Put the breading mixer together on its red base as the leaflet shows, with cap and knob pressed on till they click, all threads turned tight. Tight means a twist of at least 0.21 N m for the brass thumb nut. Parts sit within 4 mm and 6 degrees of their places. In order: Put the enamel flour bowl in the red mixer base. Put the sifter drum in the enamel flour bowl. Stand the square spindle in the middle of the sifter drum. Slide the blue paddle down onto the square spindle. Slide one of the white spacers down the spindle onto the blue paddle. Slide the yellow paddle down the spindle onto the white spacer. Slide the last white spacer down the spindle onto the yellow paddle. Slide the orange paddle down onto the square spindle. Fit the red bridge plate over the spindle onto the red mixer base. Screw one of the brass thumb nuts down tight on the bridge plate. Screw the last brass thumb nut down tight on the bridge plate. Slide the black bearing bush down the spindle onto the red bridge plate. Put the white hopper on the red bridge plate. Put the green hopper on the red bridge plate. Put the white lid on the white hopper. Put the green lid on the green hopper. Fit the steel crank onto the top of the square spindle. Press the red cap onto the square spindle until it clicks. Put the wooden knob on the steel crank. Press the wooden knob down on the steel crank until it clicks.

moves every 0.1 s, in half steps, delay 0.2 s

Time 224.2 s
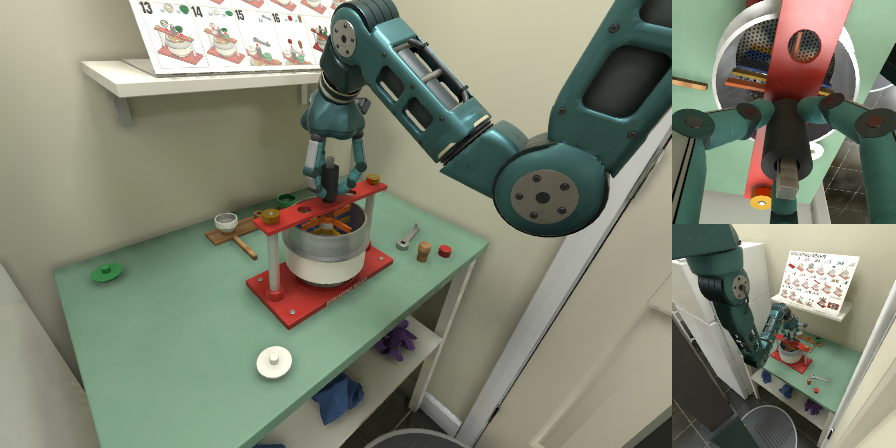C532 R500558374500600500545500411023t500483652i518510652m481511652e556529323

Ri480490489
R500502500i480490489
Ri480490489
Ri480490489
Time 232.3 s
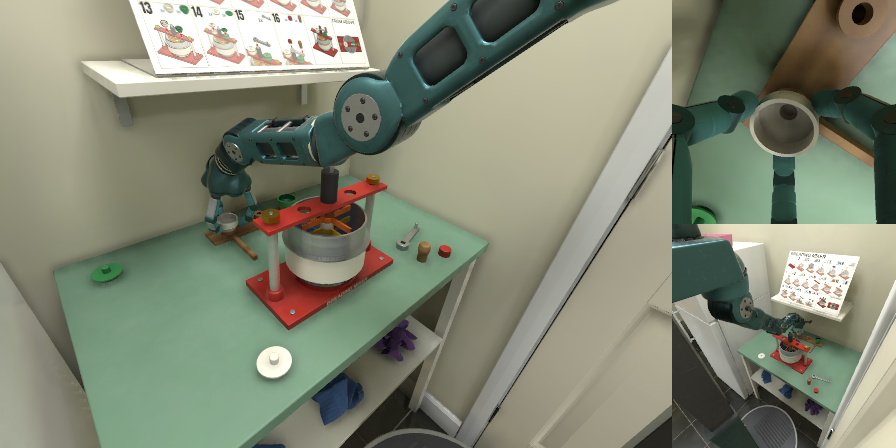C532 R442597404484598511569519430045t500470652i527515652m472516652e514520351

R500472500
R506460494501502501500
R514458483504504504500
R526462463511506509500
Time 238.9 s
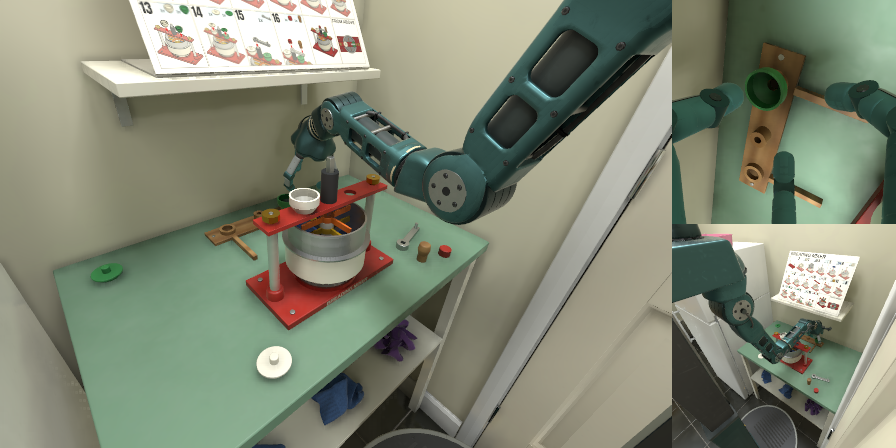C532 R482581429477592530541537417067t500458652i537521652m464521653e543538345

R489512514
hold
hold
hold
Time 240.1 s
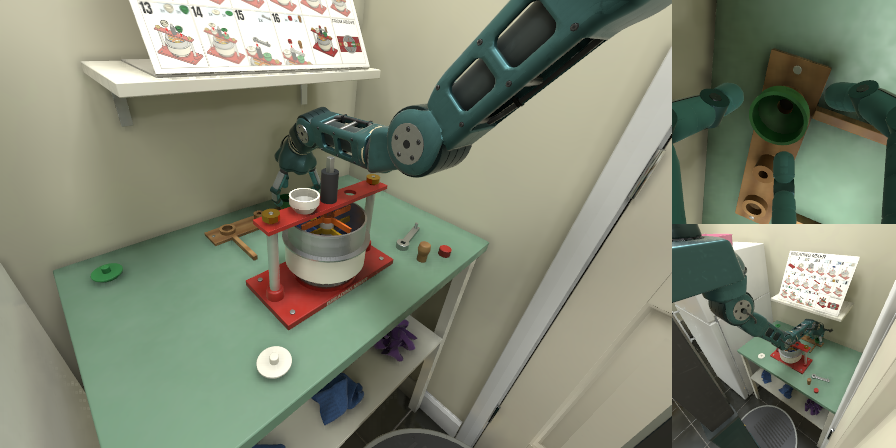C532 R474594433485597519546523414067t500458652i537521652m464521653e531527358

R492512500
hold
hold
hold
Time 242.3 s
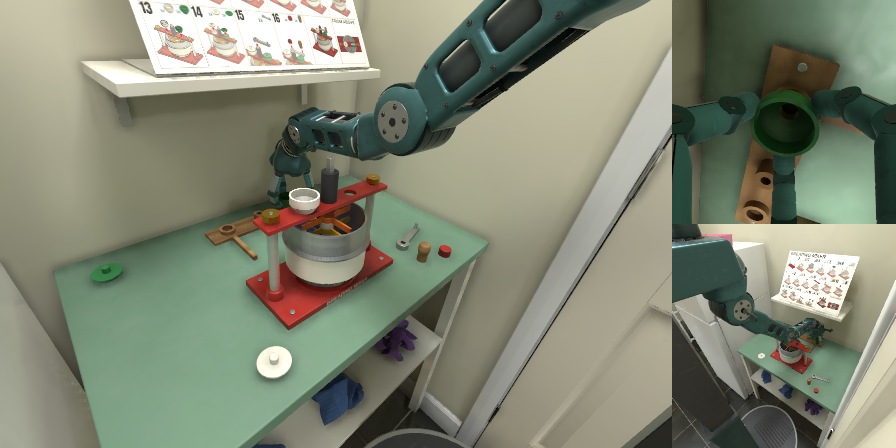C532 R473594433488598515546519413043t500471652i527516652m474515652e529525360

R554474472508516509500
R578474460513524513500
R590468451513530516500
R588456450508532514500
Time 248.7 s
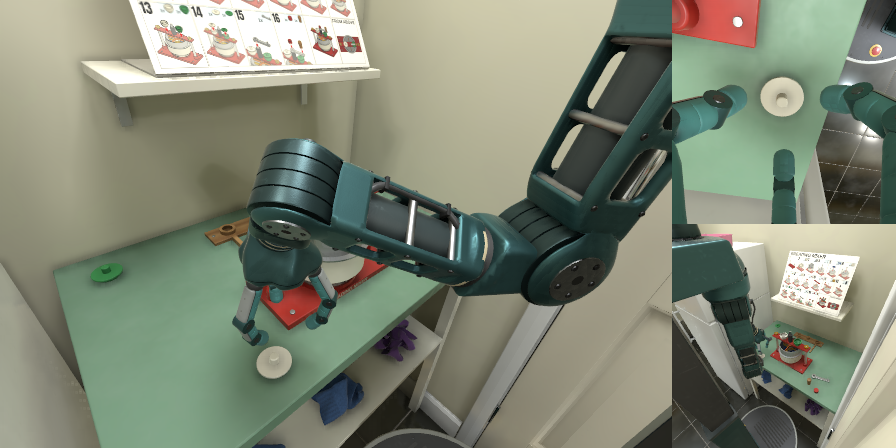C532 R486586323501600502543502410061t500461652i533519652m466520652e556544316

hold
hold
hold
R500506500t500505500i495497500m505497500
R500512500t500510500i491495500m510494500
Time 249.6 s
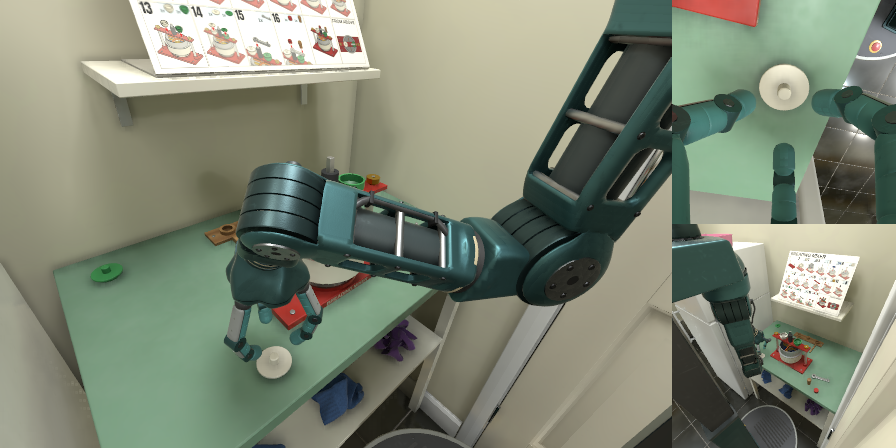C532 R484590321500600500545500411041t500471652i525514652m475514652e556544316

R500516500t500501500i498499500m502499500
R499518499499498501500t500506499i493496498m507496498
R500524500t500501501i499500501m501500501
R501532501500500500500t500501500i499499500m502499500
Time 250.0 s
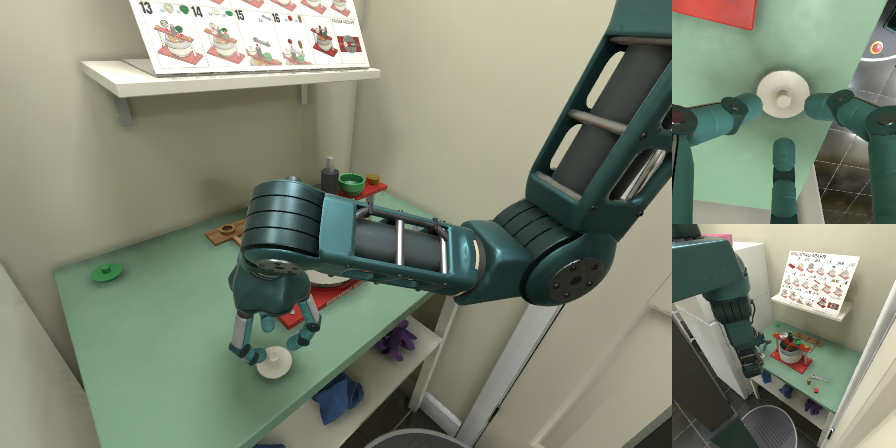C532 R484594321500600500546500411032t500475652i521512652m480512652e557544316

R500532500t500505498i493496497m507496497
R500528500t500501500i501500500m499501500
R500516500t500499501m497502501
R500506500i505503502
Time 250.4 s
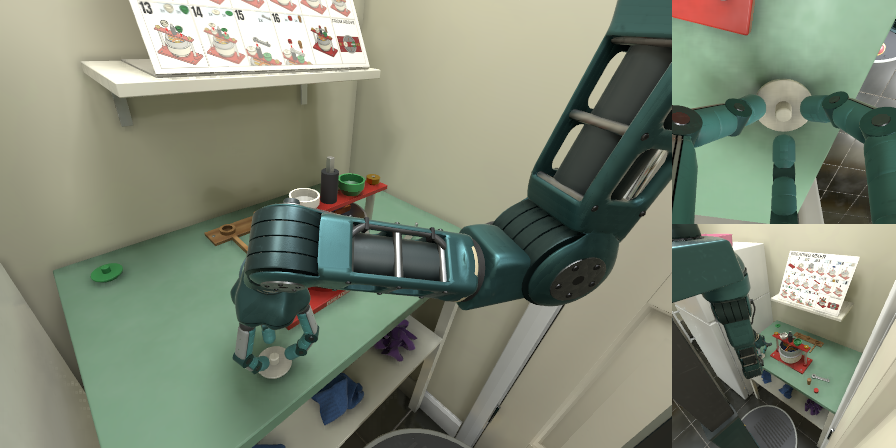C532 R484600321500600500546500411023t500478651i517510650m484509650e557544316

hold
hold
Rt500502500i499499500m502499500
Rt500505500i497498500m503498500
hold
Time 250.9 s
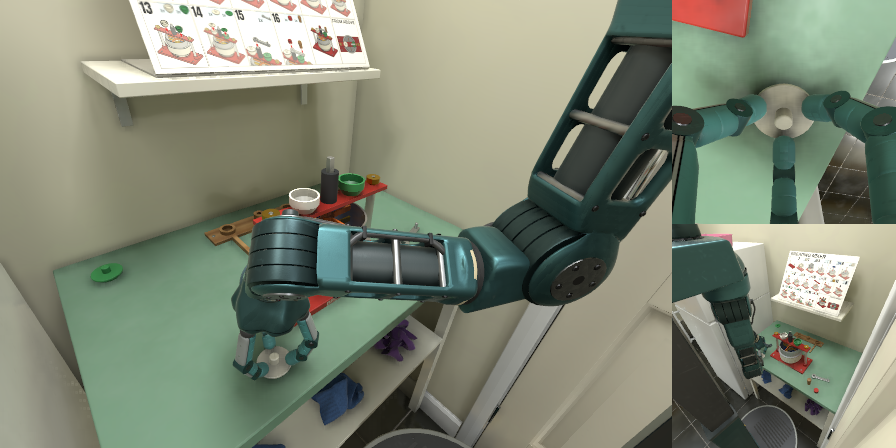C532 R484601321500600500546500411030t500476652i521512652m480512652e557544316

Rt500505500i497498500m504498500
Rt500505500i497498500
Rt500505500i497498500m504498500
Rt500505500i497498500m504498500
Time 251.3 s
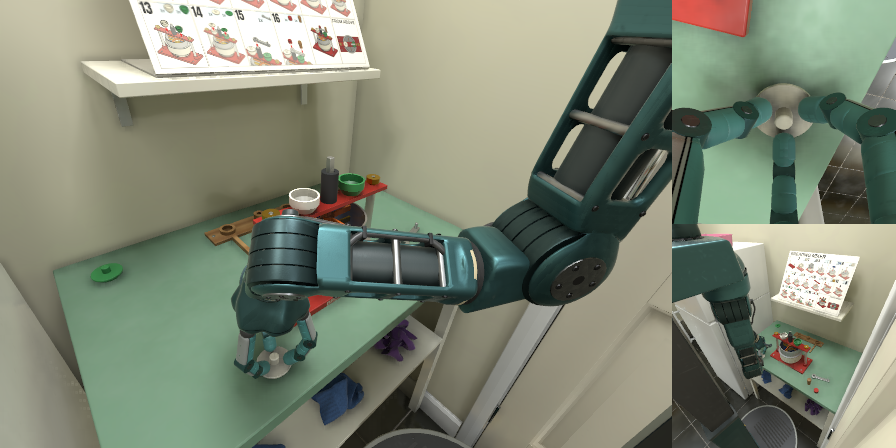C532 R484601321500600500546500411021t500482652i518510652m483510652e557544316

Rt500505500i497498500m504498500
Rt500505500i497498500m504498500
Rt500503500i496498500m502499500
Rt500499500m499500500
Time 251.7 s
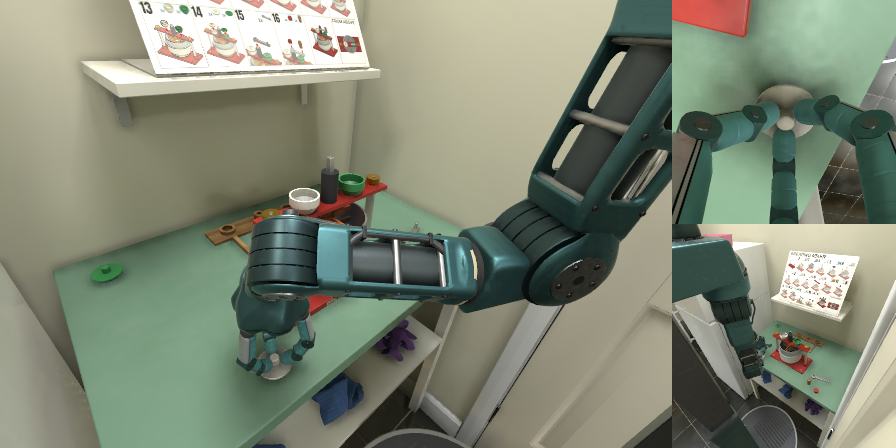C532 R484601321500600500546500411012t500488653i514508652m487507652e557544316

Rt500504498i497498498m505497498
Rt500509495i492495495m511494494
Rt500511495i490494494m513492493
R500496500
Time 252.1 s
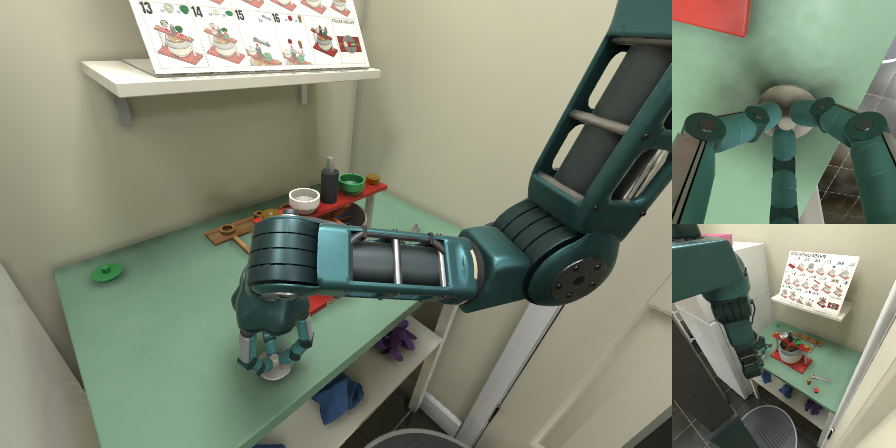C532 R484601321500600500546500411009t500490652i512507652m488507653e557544316

R501476501t500509496
R503450506
R506422517
R510404527501498501500
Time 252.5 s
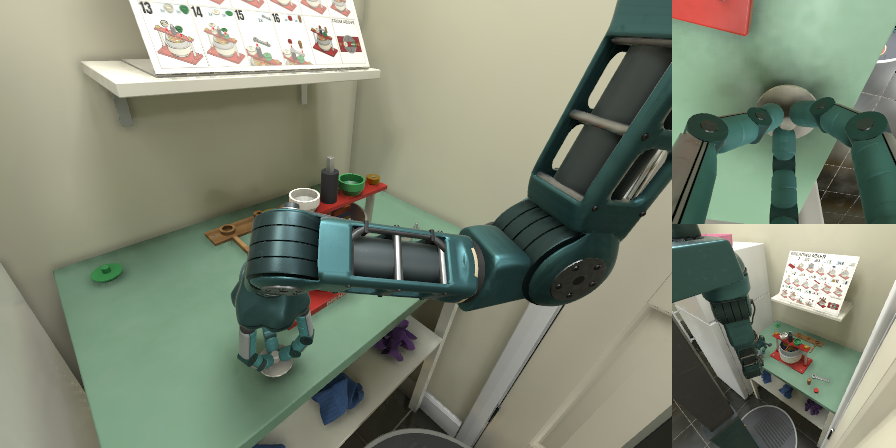C532 R484596322500600500546500411008t500490652i512507652m488507652e558544316

R512396535t500510495i488493493m513492492
R514394540504498501500t500511494i487492492m515491491
R512396547504498501500t500512493i485492491m516490490
R511398554504496501500
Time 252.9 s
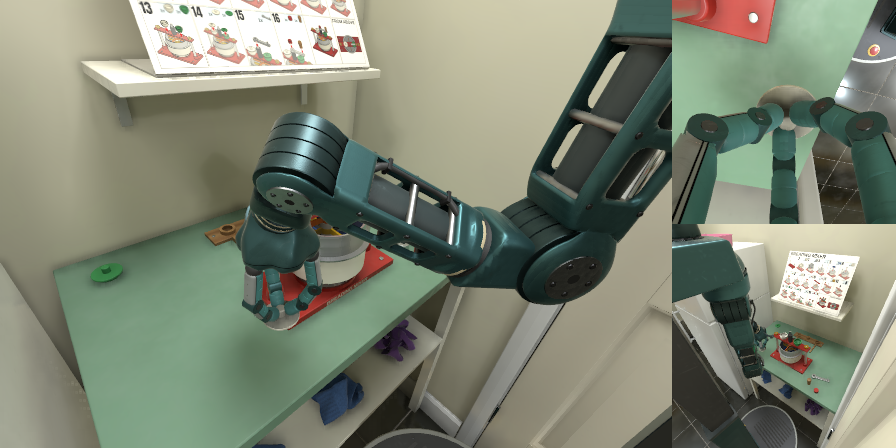C532 R487575329498600501547502412008t500491652i512507652m489507652e556544317

R509402561
R509410567503496500500
R509424578503496500500
R509442586501496499500
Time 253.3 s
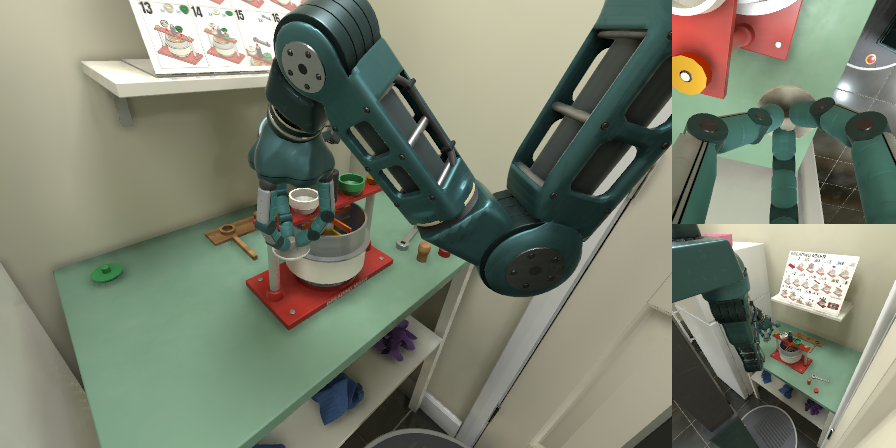C532 R489554341497600503549504413007t500491652i512507651m489507652e547543319

R505468588497496497500t500510495i488493493m514492492
R504492581496494496500t500508496i490495494m512493493
R502504562496496496500
R501504544497498497500i490495495
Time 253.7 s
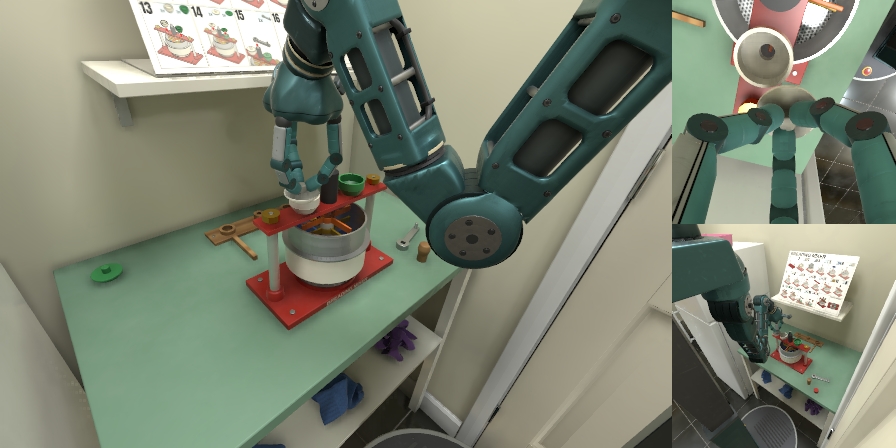C532 R490547358498600501552502415007t500491652i512507652m488507652e539541327

R500502523499498499500
hold
hold
hold
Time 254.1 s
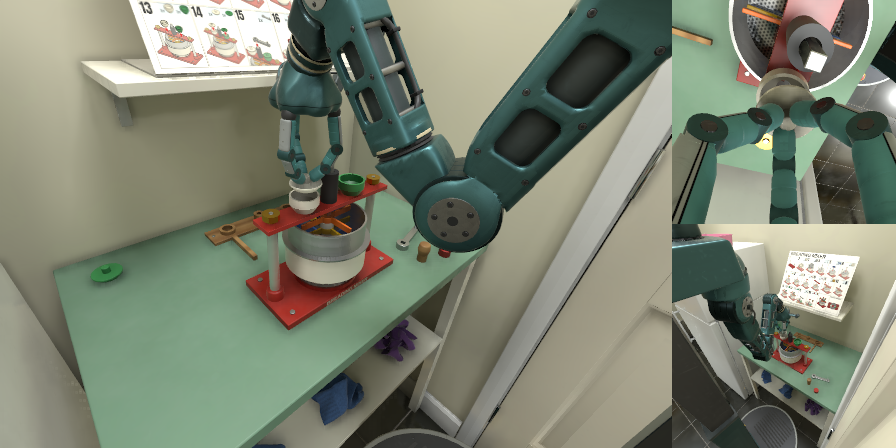C532 R490547364500600499553499415008t500491652i512507652m489507652e538540331

R500502500
R499508501
R499512501
R499512501501500501500
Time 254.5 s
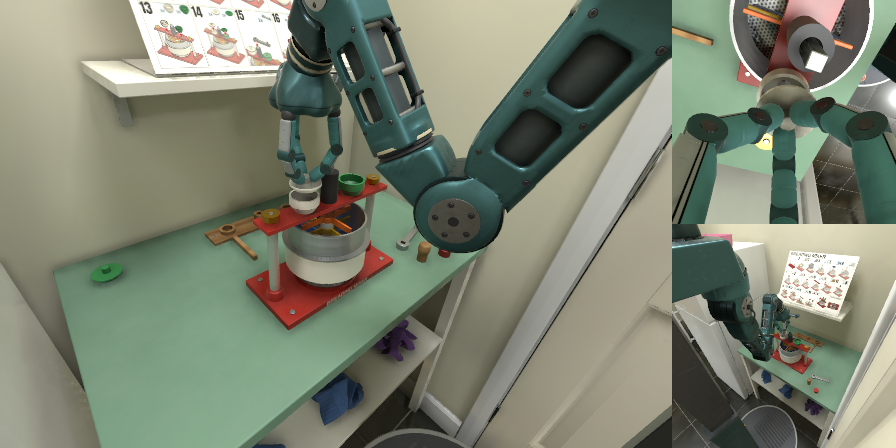C532 R490548364500600500553500415008t500491652i512507652m489507652e539540330

R500510503
R500510503
R499512501499500501500
R500512500
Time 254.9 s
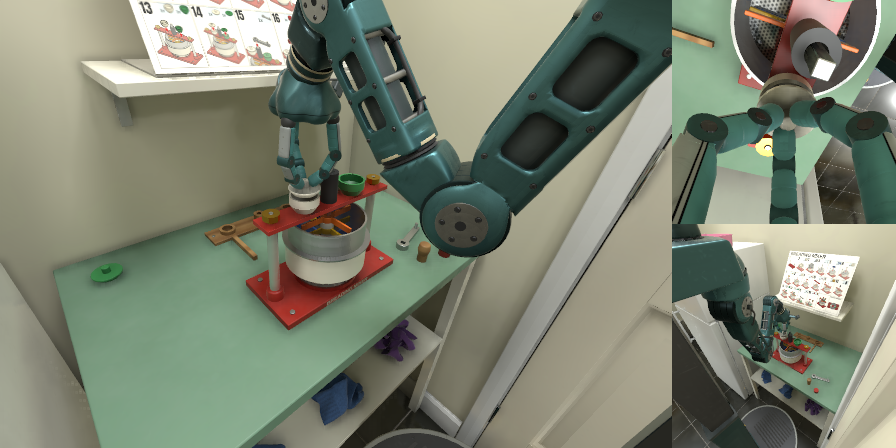C532 R490550365499600500553501415008t500491652i512507652m489507652e541541329

R500512500
R500510500
hold
hold
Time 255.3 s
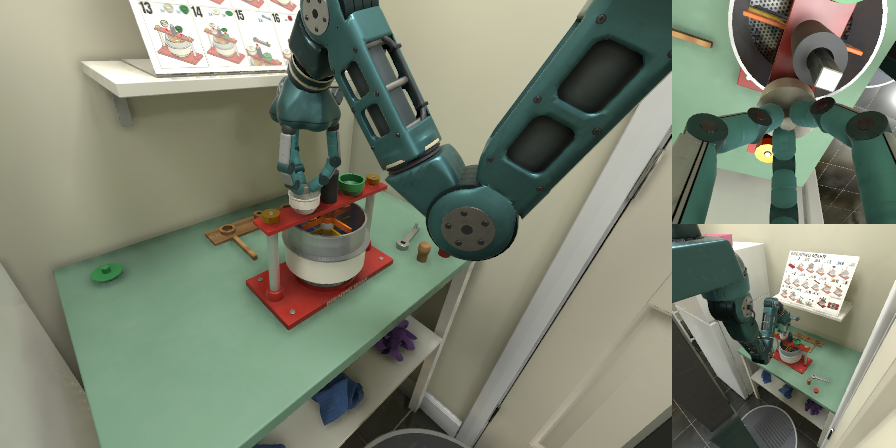C532 R490553365498600499553500415008t500491652i512507652m489507652e542541329

Rt500506497i491496496m509495495
R500500500t500502499i497498498m504498498
Rt500499500i501500500m499500500
R500496500t500499500i501501500
R500484500t500499500i502501500m499501500
R496470499t500498500i502501500m498501500
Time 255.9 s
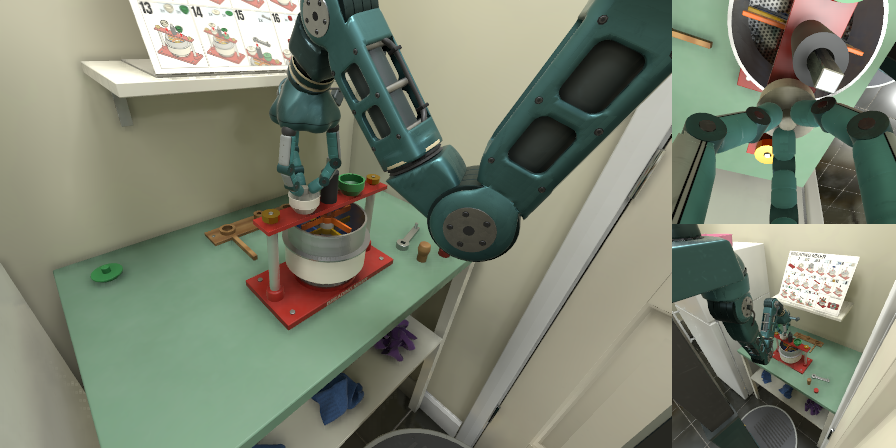C532 R490553365498600499553500415011t500489652i514508652m487507653e542541329

R482464490t500494500i504502500m496502500
R462468478501498501500t500491500i505503500m495503500
R438476465501494501500
R418482454500494503500i501501501m498501500
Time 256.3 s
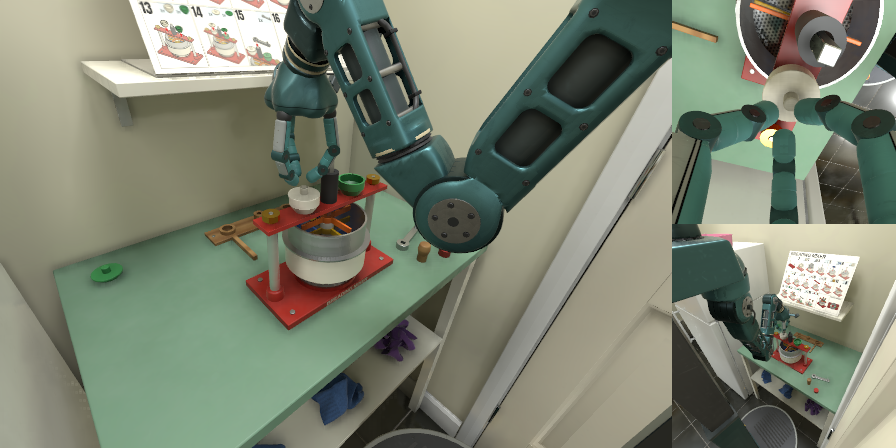C532 R486546363498600500554501416020t500483652i517510652m484509653e536539330

R409486450501494504500
R407490451503492503500
R413492457503492503500
R421494465501492504500
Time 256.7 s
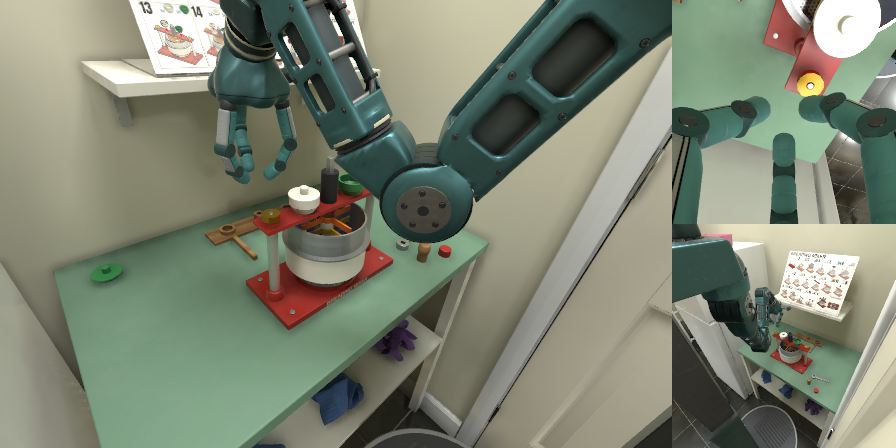C532 R468543353496600501558503419025t500479652i519511653m482510653e524534327

R435496474501492504500
R451498481
R473498490501498501500
hold
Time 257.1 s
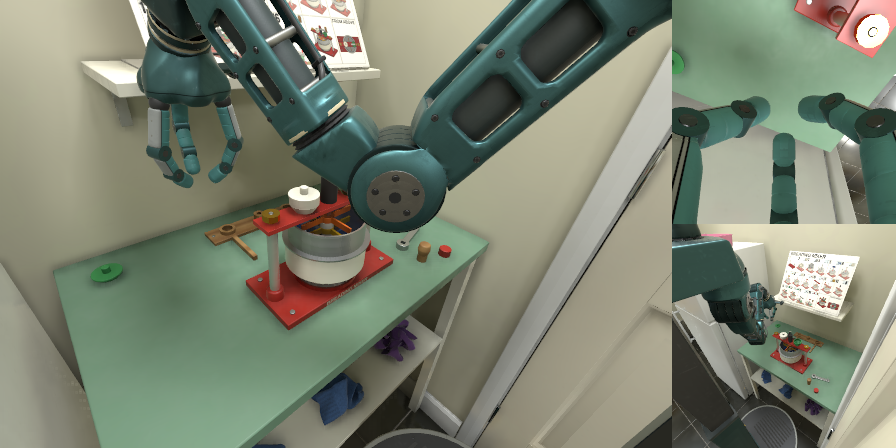C532 R454542347495600502562505422025t500479652i518511653m482510653e516530325

hold
hold
hold
hold
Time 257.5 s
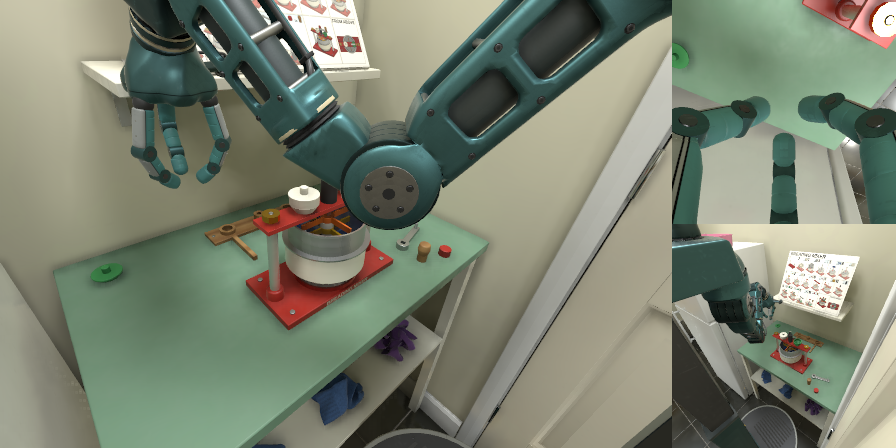C532 R453542347494600503562506422025t500479652i518511653m482510653e516529324

R500502500
R500510500e500510500
R500520500e499520501
R500530500e499532501
R500538500e500538500
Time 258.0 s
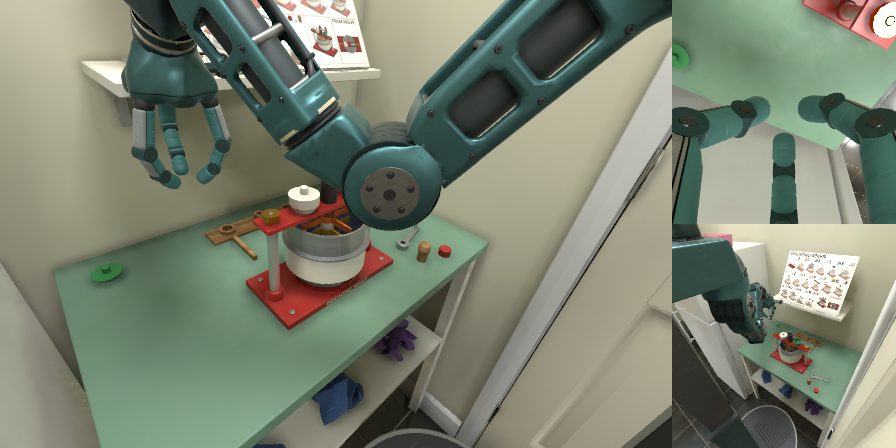C532 R453544347494600503562506422025t500479652i518511653m482510653e516532324

R500548500e503544500
R500554500e506546500
R500548500e503544500
R501540501e500542500
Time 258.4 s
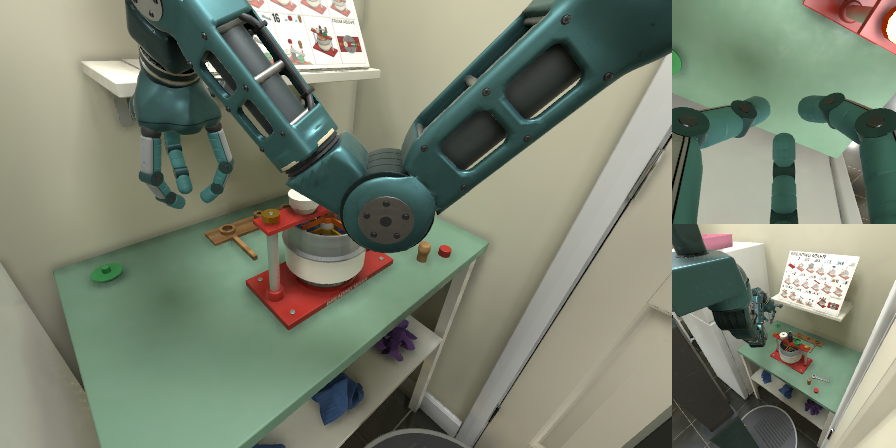C532 R453553347494600503562506422025t500479652i518511653m482510653e517540324

R500540500e499542501
R500542500e500544500
R500544500e500544500
R500544500e501544501
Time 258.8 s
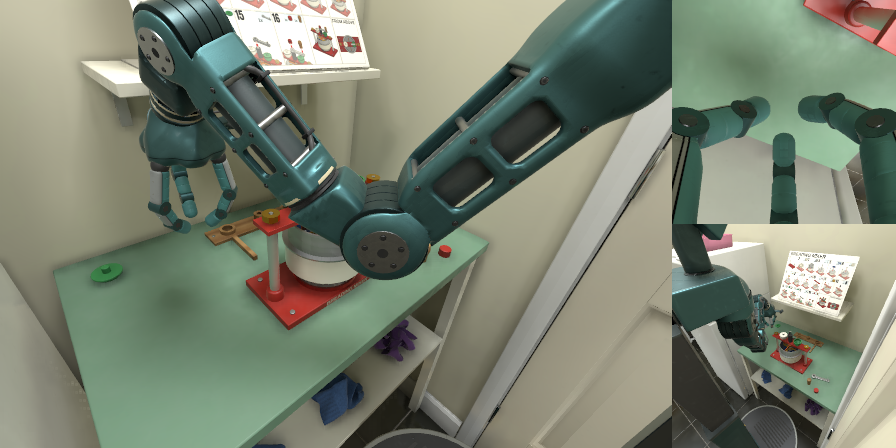C532 R453562347494600503562506422025t500479652i518511653m482510653e517549324

R500542500e500542500
R500542500e500542500
R500540500e500542500
R500542500e500542500
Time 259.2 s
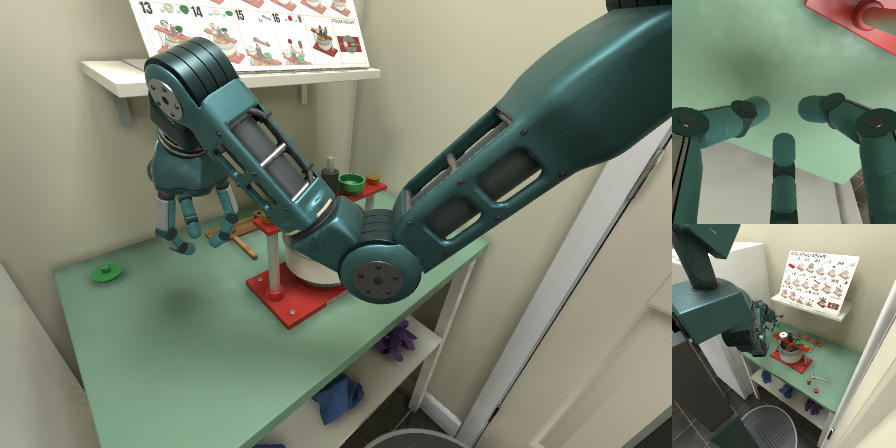C532 R453571347494600503562506422025t500479652i518511653m482510653e517558324

R500540500e499542501
R500544500e501544501
R500540500e500542500
R501542499e501542501
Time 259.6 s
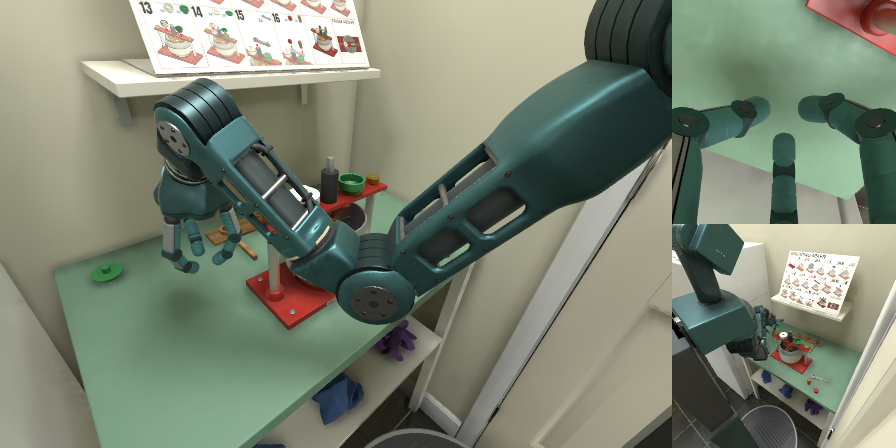C532 R453580347494600503562506422025t500479652i518511653m482510653e517567324

R500540500e500542500
R501542501e500542500
R501542501e499542501
R500542500e500542500
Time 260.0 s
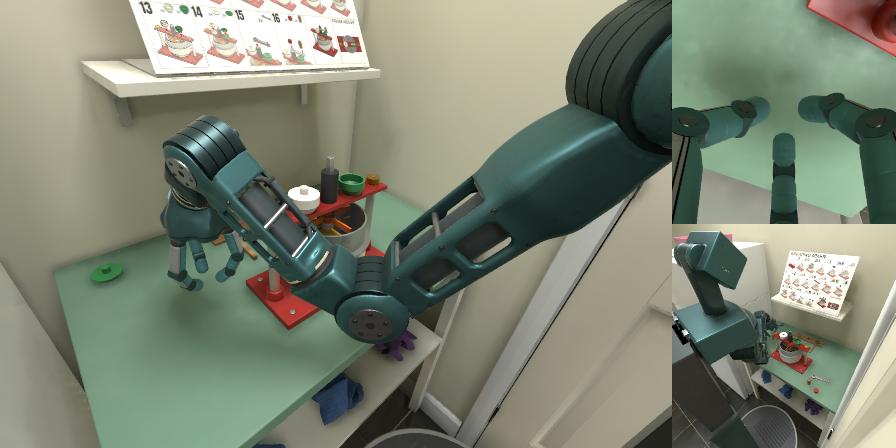C532 R453589347494600503562506422025t500479652i518511653m482510653e517576324

R500538500e497540500
R500530500e493538501
R500520500e493528501
hold
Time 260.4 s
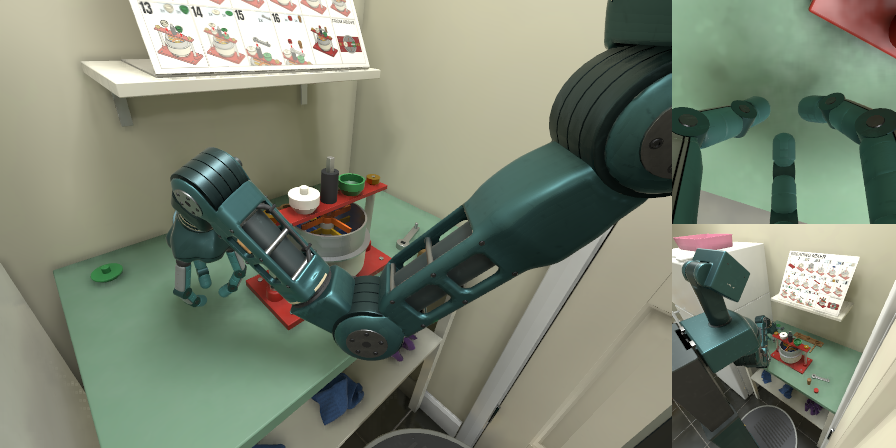C532 R453597347494600503562506422025t500479652i518511653m482510653e516585324

hold
hold
hold
hold
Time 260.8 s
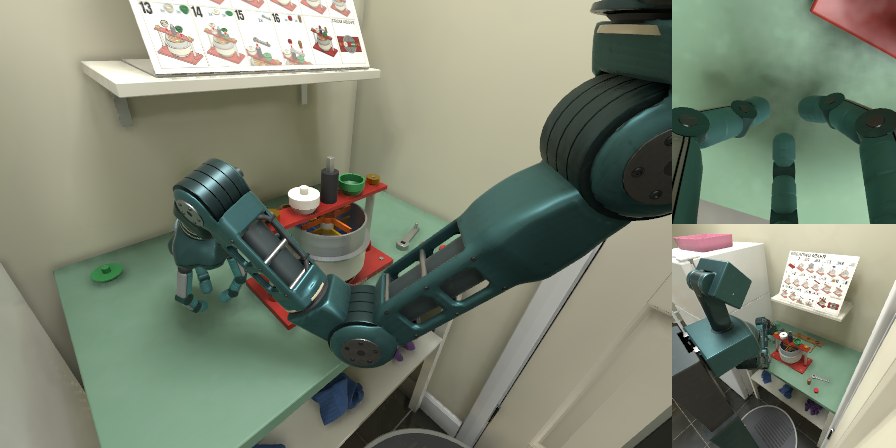C532 R453599347494600503562506422025t500479652i518511653m482510653e516586324

R476498501500496500500t500501499i498499499m501499499
R449492502501492501500t500505498i493496497m506497497
R422486504503488503500t500502500i498499500m502499500
R405484506503484503500t500502500i497498499m503498499
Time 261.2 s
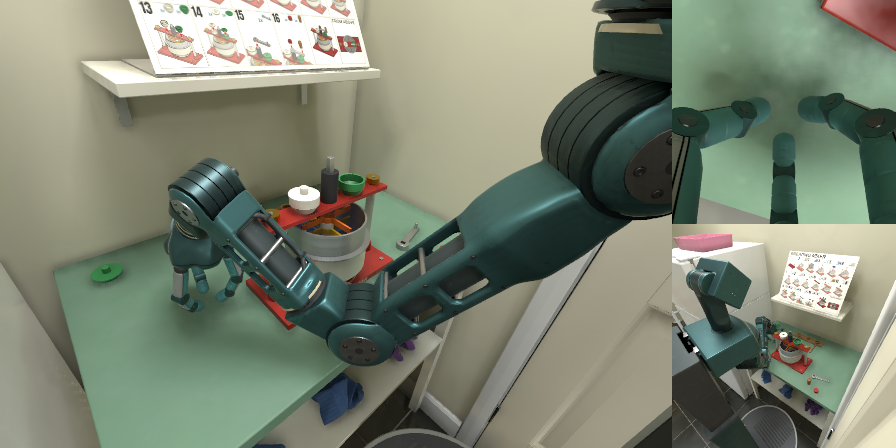C532 R448598347494600503564506423021t500481652i516509652m484510651e513584325

R395482508503484503500t500506498i492495496m508495497
R394482509504484504500t500501500i499499500m501500500
R394484515504482507500t500503499i495497498m504498498
R394484520504478507500t500496502i506503503m495503503
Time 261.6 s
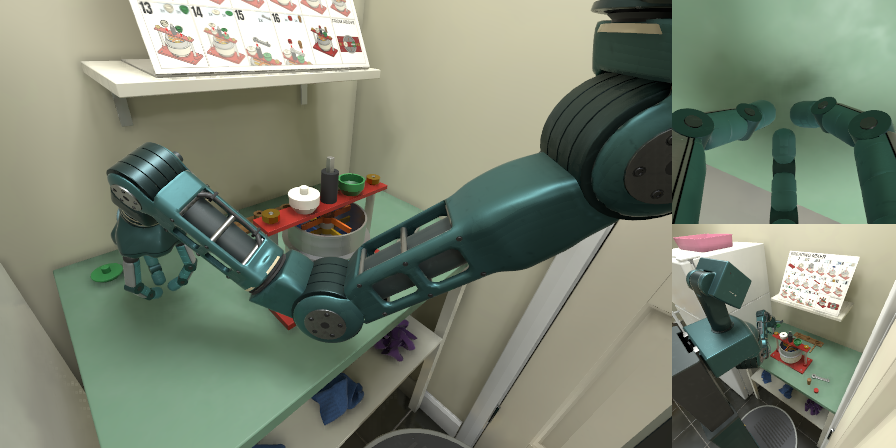C532 R427595349493600504572508431009t500486651i510506650m489506650e500572326

R399488532504476507500
R409492542504474510500
R429498547503474511500
R444502549503476511500
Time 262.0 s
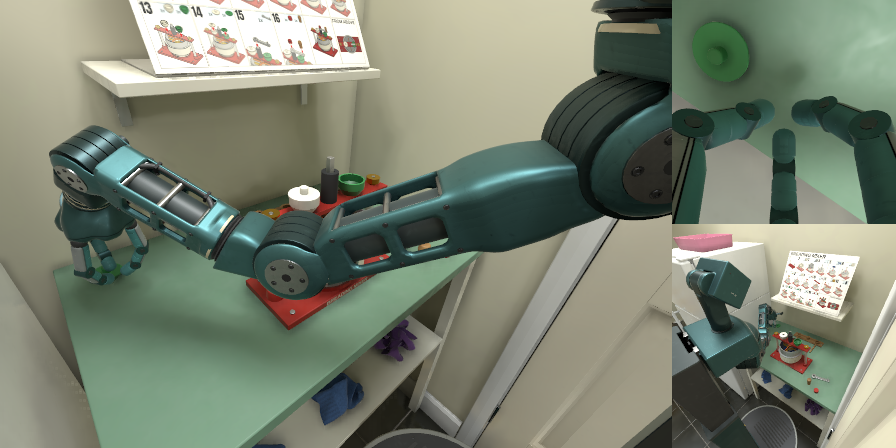C532 R406592354488599505582513444018t500482652i515509652m485509652e490557330

R460504542503482509500
R471502531501488507500
R486500517501492504500
R496500507
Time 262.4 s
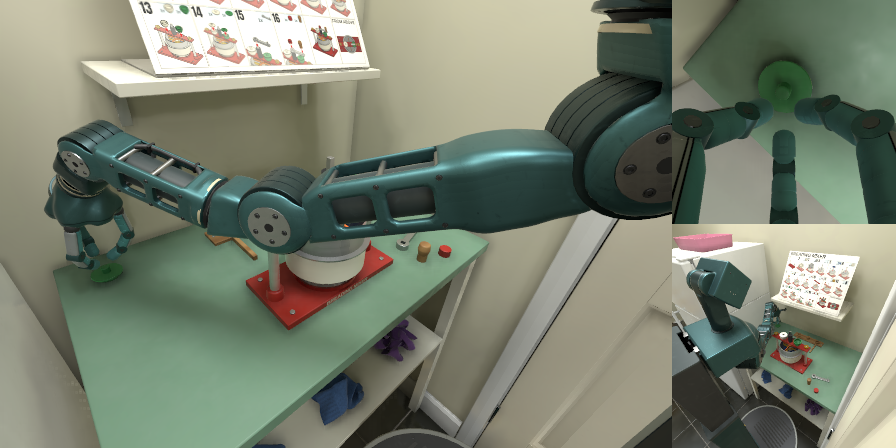C532 R397593363483598505588518456019t500482652i516509652m485509653e486546337

hold
hold
R500522500
R503540500
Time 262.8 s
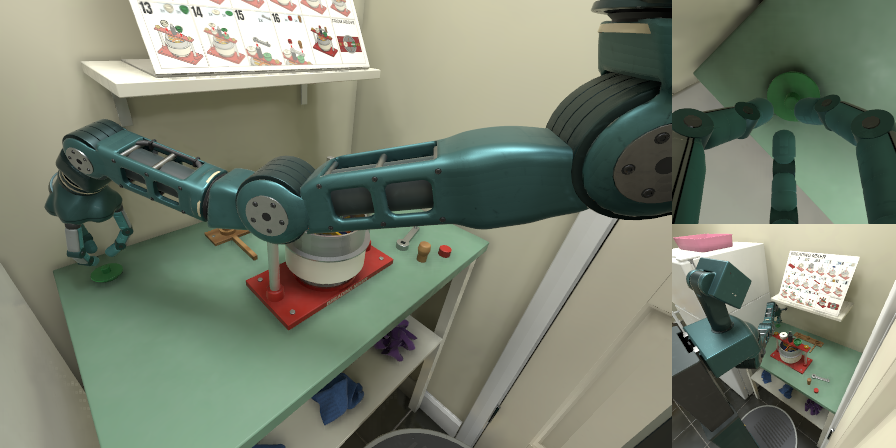C532 R396593364482598505589518458019t500482652i516509652m485509653e486546337

R504542499
R506530497499500499500
R511516489499500493500
R516504485499500490500
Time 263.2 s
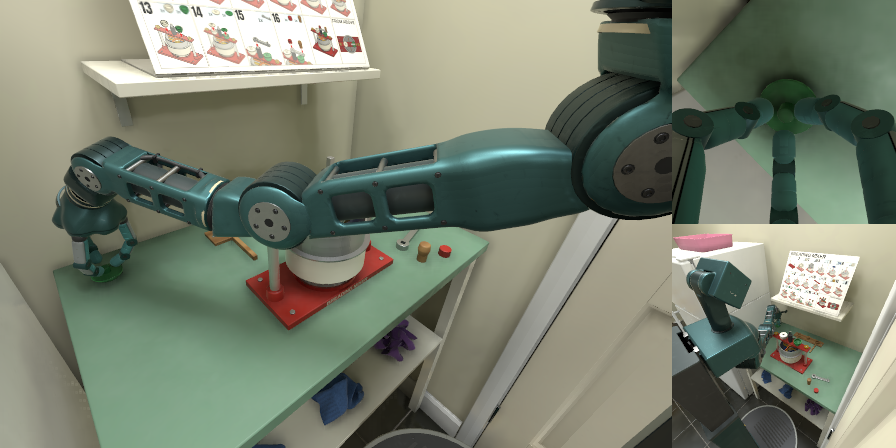C532 R397600363482598504589518458019t500482652i516509652m485509653e487548337

R519502482497500489500
R520502483496500487500
R520502483496500487500
R520502483496500487500
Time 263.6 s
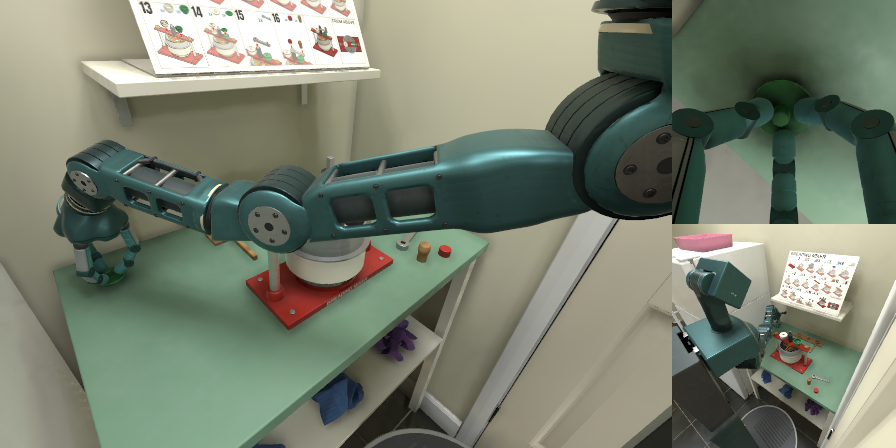C532 R401601360490599503590510457019t500482652i515509652m485509653e487548336

R520502483496500487500
R516500485497500489500
R510500490
hold
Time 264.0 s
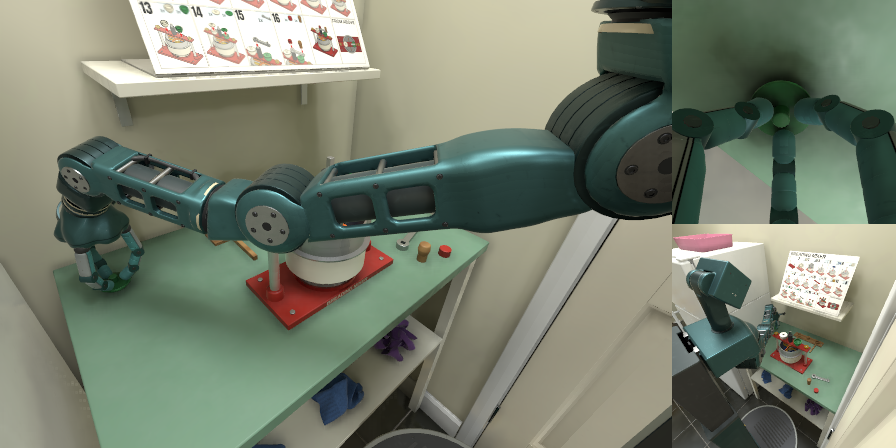C532 R405601356499600500590501457019t500482652i516509652m485509652e486547335

hold
hold
Rt500505500i496498500m504497500
hold
Rt500505500i496497500m505497500
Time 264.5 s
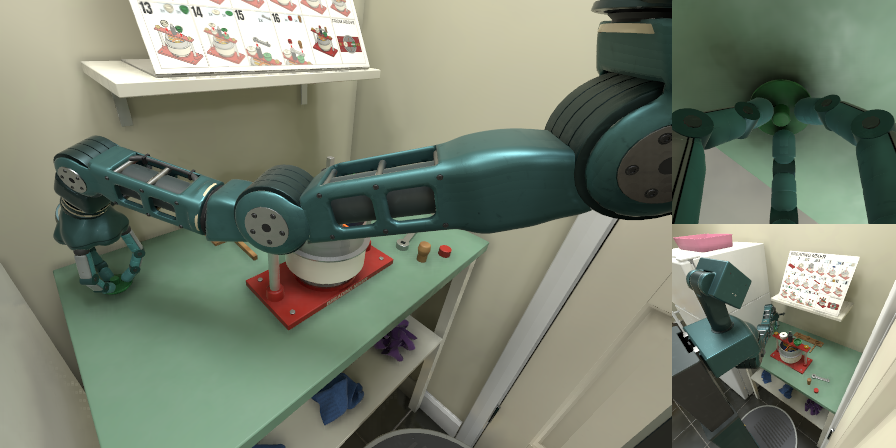C532 R406601356500600500590500457019t500482653i516509652m485509653e486547334

Rt500501500i495497500m505497500
Ri500500499m505497500
Rt500504498i497498498m503498498
Rt500509496i490494495m508495495
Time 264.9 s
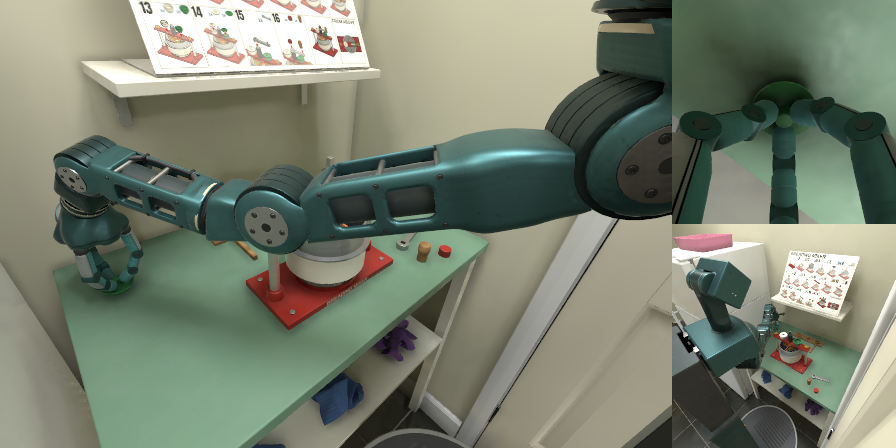C532 R406601356500600500590500457011t500485653i512507653m490506653e486547334

Rt500512495i487492493m511494493
R500492500t500510495
R500478500
R509470497500504500500
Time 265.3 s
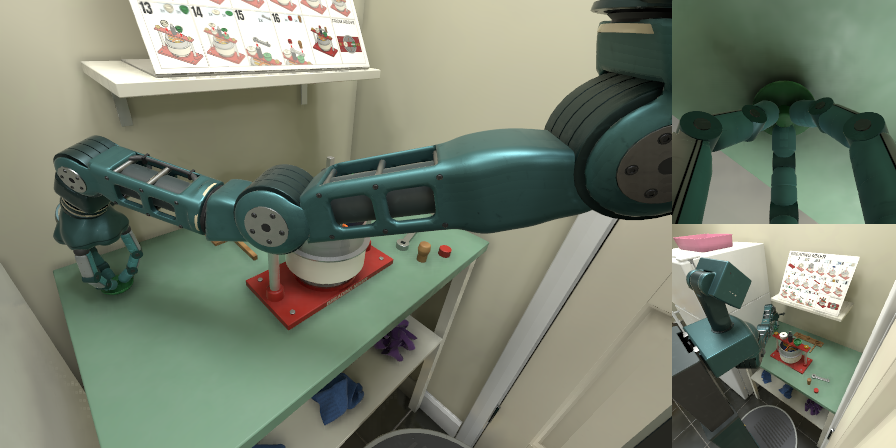C532 R406601356500600500590500457008t500487653i512507653m491505652e486547334

R524470490501510499500
R547476479506516497500t500510495i487492492m511494493
R570478468507524499500t500512494i486491491m513493491
R587484465508532500500t500513493i483490490m515491490
